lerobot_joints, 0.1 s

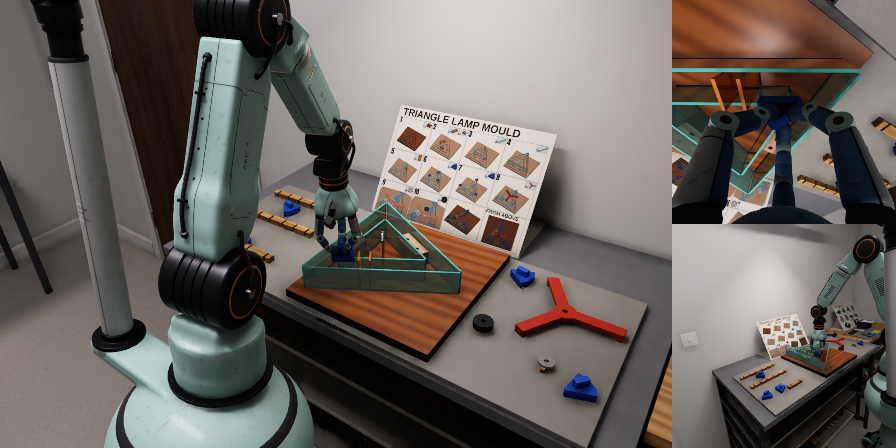R joints -10 10 129 -6 33 -75, 354 57 112, 3 -3 -100, 0 100 -3, 13, tips 0 -15 146, 12 7 146, -13 7 146. Torso joints 291. Base. Camera -403 -551 756, 66 54 -52, 61 -79 -5
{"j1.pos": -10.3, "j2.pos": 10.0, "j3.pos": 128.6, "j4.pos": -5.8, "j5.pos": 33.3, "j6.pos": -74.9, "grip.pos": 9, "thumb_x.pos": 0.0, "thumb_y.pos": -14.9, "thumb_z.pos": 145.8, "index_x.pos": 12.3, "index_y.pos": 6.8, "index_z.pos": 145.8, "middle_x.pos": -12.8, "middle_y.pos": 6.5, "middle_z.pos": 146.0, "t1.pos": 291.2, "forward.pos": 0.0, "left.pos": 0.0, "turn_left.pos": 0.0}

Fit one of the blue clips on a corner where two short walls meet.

{"j1.pos": -10.1, "j2.pos": 10.6, "j3.pos": 128.9, "j4.pos": -5.8, "j5.pos": 32.3, "j6.pos": -74.9, "grip.pos": 0, "thumb_x.pos": 0.0, "thumb_y.pos": -12.5, "thumb_z.pos": 144.7, "index_x.pos": 11.1, "index_y.pos": 5.8, "index_z.pos": 145.9, "middle_x.pos": -10.5, "middle_y.pos": 4.6, "middle_z.pos": 144.9, "t1.pos": 291.2, "forward.pos": -0.1, "left.pos": -0.1, "turn_left.pos": 0.0}
